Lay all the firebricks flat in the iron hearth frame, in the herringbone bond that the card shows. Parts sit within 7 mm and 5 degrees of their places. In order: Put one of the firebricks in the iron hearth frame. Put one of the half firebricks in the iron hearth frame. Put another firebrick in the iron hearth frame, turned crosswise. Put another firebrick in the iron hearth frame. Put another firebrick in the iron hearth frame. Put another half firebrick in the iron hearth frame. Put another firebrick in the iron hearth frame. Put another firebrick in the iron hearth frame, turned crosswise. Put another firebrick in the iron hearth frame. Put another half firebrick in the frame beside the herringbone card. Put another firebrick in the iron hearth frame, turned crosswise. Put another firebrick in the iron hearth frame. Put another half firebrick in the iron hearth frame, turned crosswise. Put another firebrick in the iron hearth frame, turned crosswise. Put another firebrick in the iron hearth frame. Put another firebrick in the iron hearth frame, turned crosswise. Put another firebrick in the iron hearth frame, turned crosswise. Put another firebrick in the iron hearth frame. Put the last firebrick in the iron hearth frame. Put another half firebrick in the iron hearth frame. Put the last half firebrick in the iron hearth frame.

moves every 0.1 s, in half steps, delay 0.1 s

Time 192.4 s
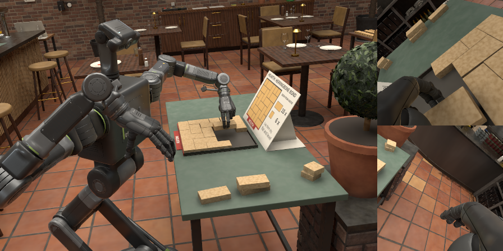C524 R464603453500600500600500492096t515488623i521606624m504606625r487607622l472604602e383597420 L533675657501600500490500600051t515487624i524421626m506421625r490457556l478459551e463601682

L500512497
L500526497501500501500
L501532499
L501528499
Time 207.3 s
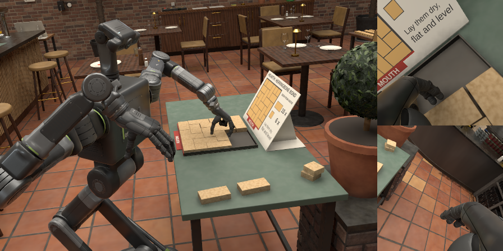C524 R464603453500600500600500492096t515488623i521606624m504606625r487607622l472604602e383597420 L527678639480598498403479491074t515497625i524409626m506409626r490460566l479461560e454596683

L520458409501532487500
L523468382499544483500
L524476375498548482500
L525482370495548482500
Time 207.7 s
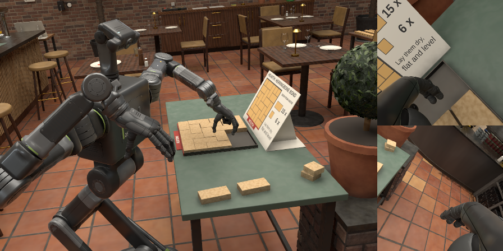C524 R464603453500600500600500492096t515488623i521606624m504606625r487607622l472604602e383597420 L530671624487599501401487510074t515498625i524409625m507408625r490460566l479461560e461598682

L524488372494548483500
L525494373494548486500
L527496369495550490500
L527500372498548496500
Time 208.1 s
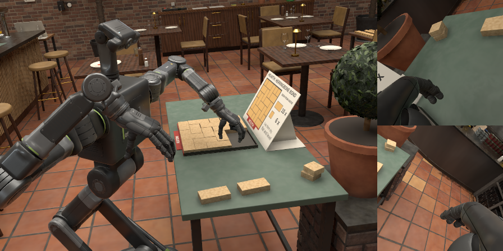C524 R464603453500600500600500492096t515488623i521606624m504606625r487607622l472604602e383597420 L535668598499600501409499542074t515498625i524409625m507408625r490460566l479461560e479603677

L527502372499548499500
L528504373500548500500e605522426
L528506373500548500500e600516416
L528510370500548500500
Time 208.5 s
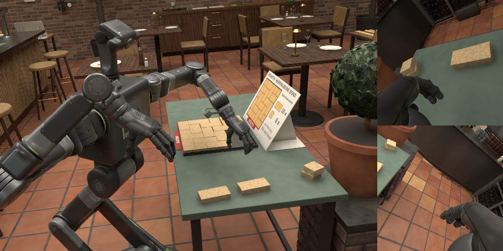C524 R464603453500600500600500492096t515488623i521606624m504606625r487607622l472604602e383597420 L541669570500600500432500573074t515498625i524409625m507408625r490460566l479461560e505609660

L527514372499548499500
L525520373499548499500
L526524382499546499500
L521530399500538500500
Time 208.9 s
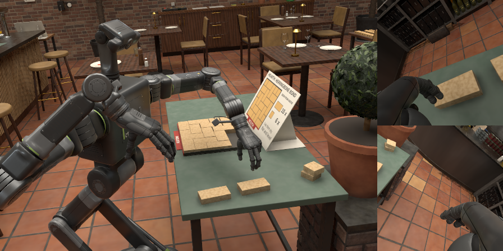C524 R464603453500600500600500492096t515488623i521606624m504606625r487607622l472604602e383597420 L545672547501600500455500590074t515498625i524409625m507408625r490460566l479461560e518612645

L515534429500528500500e532516428
L507528460499516499500e516510457
L505514486
hold
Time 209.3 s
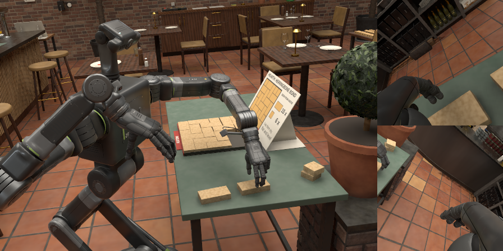C524 R464603452500600500600500492096t515488623i521606624m504606625r487607622l472604602e383597420 L548678530501600500476500597074t515498625i524409625m507408625r490460566l479461560e525615628

L499500504
hold
hold
hold
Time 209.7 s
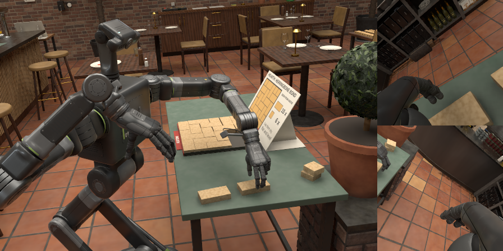C524 R464603453500600500600500492096t515488623i521606624m504606625r487607622l472604602e383597420 L549679531501600500476500597074t515498625i524409625m507408625r490460566l479461560e525616629

L499498504
L497498506
hold
hold
hold
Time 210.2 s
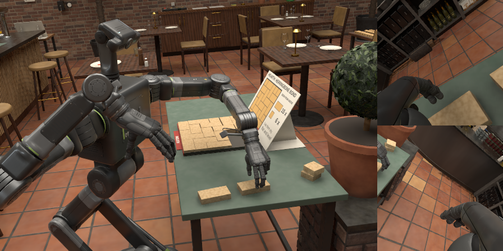C524 R464603453500600500600500492096t515488623i521606624m504606625r487607622l472604602e383597420 L548679531501600500476500597074t515498625i524409625m507408625r490460566l479461560e525616629

L497518500500500503500t500497500i500505500m500505500
L494536500500502503500t500491500i500511500m500510500
L494538500t500489500i500513500m500512500
L497520500t500490500i500512500m500512500
Lt500490500i500499500m500505500
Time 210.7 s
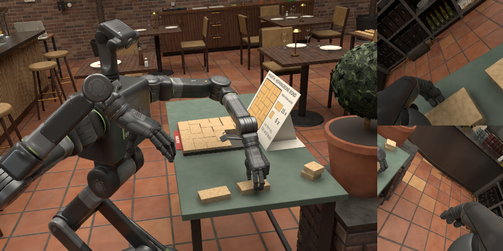C524 R464603453500600500600500492096t515488623i521606624m504606625r487607622l472604602e383597420 L548684531500600500477500597055t515489625i524419625m507419625r490460566l479461560e525618628

Lt501496500i500502500m500501500
L499502504t501484498i499508499m499506498r500500497l500500498
Lt502474495i499515498m499512497l501500497
Lt502472494i499516497m499514496r500500497
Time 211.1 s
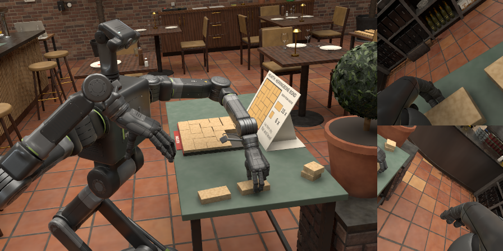C524 R464603453500600500600500492096t515488623i521606624m504606625r487607622l472604602e383597420 L547685531500600500477500597052t515487625i524420625m506420625r490460565l478461558e525619628

Lt503470493i499518497m500517496r500500497l501499497
L500498503r500500497
L499484510r500500497l500500498
L499464521i498518497r500500497l500500498
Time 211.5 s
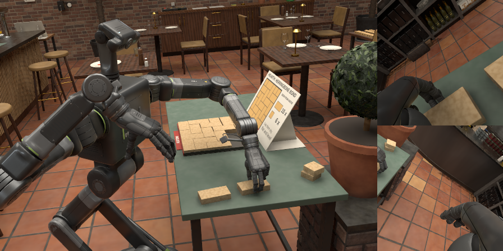C524 R464603453500600500600500492096t515488623i521606624m504606625r487607622l472604602e383597420 L548685531500600500477500597051t515486624i524421625m507421625r490460561l479460555e525618629

L502446548
L501438586500502500500t502469493i498517497r500499497l500499498
L500442617500504500500
L499454630499506501500
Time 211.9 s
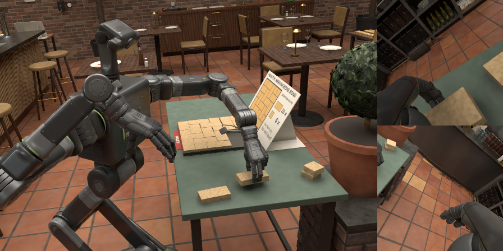C524 R464603452500600500600500492096t515488623i521606624m504606625r487607622l472604602e383597420 L548675543500600500477500597051t515487624i524421625m507421625r490459558l479460553e519613642

L500466634500506500500m499515496r499499499l500499499
L500474634500506500500
L499478636
L499484636500504500500r500498499
